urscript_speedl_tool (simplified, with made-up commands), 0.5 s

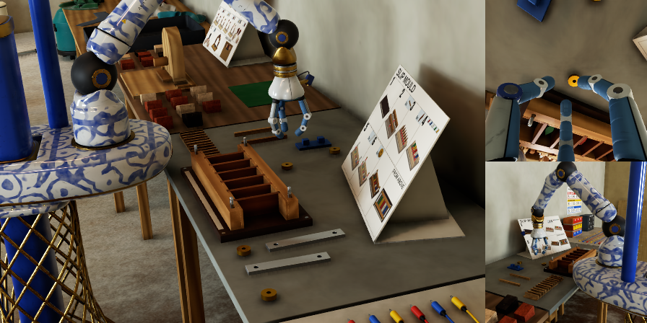R 72 682 1911, -1 100 -1, 24 -1 -97, 37, tips 0 -27 146, 23 13 147, -23 13 147. Base. Camera 1638, -2 37 93, 100 7 0

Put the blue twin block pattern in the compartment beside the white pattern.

speedl(in_tool([0.138, -0.174, 0.021, 0.00, 0.00, 0.03]), a=5)
rq_move(188)
set_thumb([0.000, 0.000, 0.000])
set_index([0.000, 0.000, 0.000])
set_middle([0.000, 0.000, 0.000])
set_base([0.000, 0.000, 0.000])
